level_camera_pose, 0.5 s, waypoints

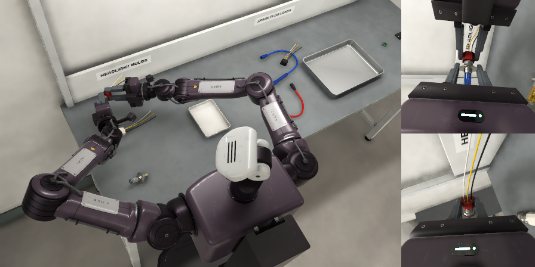R -234 1110 834, -98 21 0, 20 96 -19, 29. L -251 1105 798, -27 28 92, 20 95 -23, 41. Base. Camera 2110, 9 85 52, 99 -10 0
R441777459402521500520596481029 L437776449473528592520595477041 B500500500

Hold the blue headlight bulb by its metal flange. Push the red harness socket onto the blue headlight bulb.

R440778455402521497521596482014 L438776451475528593520595477027 B500501500
